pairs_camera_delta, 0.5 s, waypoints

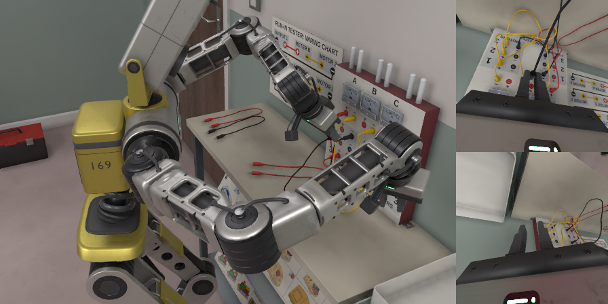R 328 102 906, 25 54 80, -86 -25 44, 23. L 266 -44 1156, 56 48 67, -50 -45 74, 10. Base. Camera 798, -1 -85 -52

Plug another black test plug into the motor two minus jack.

R: position x=+0 y=+0 z=+0 | L: position x=+52 y=+84 z=+17 rotation rx=-0.2 ry=+4.6 rz=+2.4 grip=-10
